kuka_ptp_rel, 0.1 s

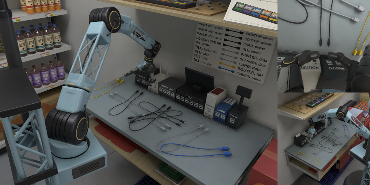R joints -40 43 -17 83 27 58 -105, 703 429 91, -9 18 -98, -45 87 20, 22, tips 0 -24 158, 30 125 157, 0 21 160, -30 125 157. Torso joints 457. Base. Camera -126 -818 851, 47 73 -49, 85 -53 2

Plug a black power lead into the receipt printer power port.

PTP_REL {A1 0.06, A2 0.18, A3 0.11, A4 0.15, A5 0.06, A6 -0.32, A7 -0.11}
GRIP(22.2)
